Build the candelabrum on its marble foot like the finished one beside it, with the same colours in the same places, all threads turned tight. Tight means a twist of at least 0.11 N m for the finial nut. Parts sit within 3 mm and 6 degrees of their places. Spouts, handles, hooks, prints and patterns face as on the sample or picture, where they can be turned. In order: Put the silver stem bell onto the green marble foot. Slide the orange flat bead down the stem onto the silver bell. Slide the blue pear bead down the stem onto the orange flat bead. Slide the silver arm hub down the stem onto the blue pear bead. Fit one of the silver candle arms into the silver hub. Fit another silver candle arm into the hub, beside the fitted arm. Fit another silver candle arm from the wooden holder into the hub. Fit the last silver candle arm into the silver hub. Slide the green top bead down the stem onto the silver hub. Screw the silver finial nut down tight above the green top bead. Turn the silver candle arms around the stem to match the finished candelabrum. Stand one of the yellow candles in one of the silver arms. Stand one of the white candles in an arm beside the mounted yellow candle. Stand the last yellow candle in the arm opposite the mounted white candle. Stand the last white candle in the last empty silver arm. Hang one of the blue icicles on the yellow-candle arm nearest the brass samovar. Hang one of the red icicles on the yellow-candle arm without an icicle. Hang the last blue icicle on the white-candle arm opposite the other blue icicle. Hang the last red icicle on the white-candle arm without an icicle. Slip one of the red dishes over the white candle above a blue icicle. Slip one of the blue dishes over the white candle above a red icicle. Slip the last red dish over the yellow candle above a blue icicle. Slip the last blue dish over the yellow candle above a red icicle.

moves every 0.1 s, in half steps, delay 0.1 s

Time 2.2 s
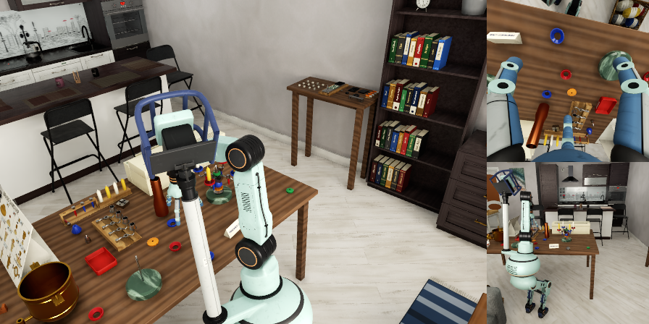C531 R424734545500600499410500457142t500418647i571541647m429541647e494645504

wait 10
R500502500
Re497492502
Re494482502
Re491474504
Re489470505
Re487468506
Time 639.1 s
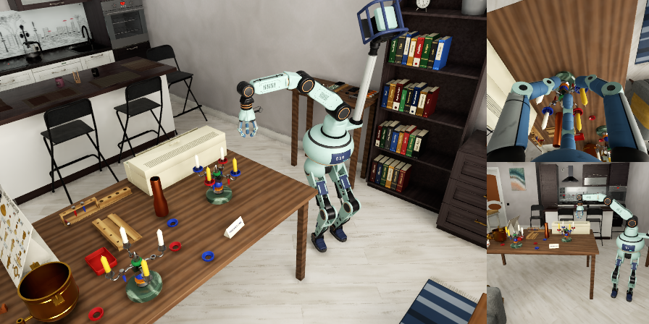C531 R497718685500600500504500400028t500478646i519511646m481511646e574663722

B474501516
B471501518
B467502520
B464502523
B460501525
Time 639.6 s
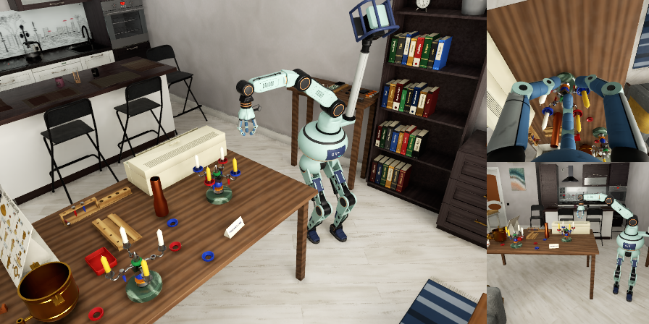C531 R496718690500600500511500401028t500478646i519511646m481511646e571663732

B457501527
B453502529
B450502531
B447502533
B445502535
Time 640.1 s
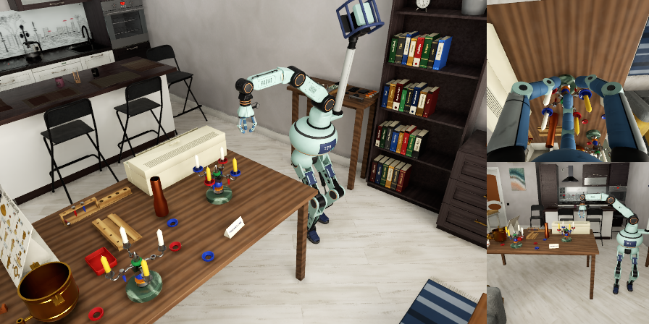C531 R495718698500600500522500402028t500478646i519511646m481511646e565663747

B441502537
B439501538
B436501539
B435502540
B433502542
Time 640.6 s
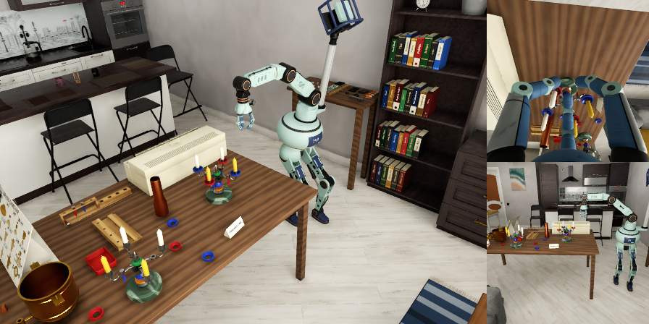C531 R492718709500600500535500406028t500478646i519511646m481511646e554663767

B432502543
B430501544
B428501544
B426502546
B426502546
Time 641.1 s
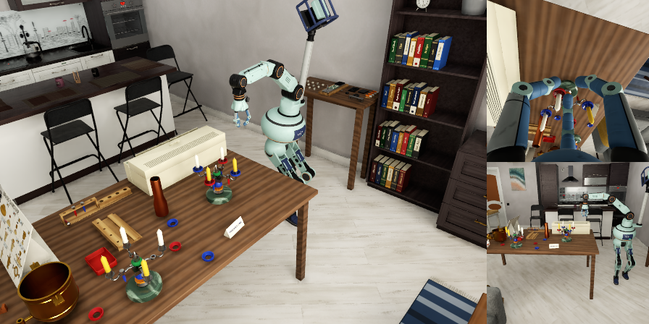C531 R486718720500600500550500414028t500478646i519511646m481511646e539663788

B425501547
B424501547
B425502547
B423502548
B424501548
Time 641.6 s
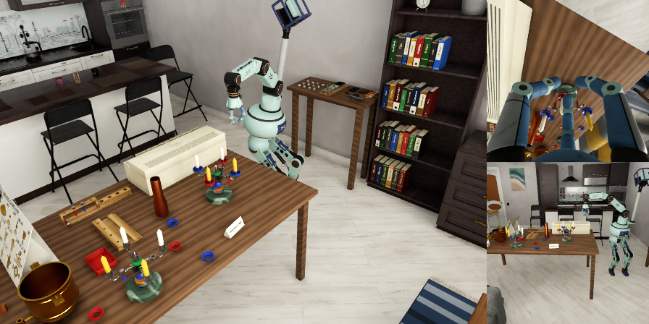C531 R478718733500600500566500425028t500478646i519511646m481511646e514663811

B424501547
B425502546
B426502546
B428501545
B428501545
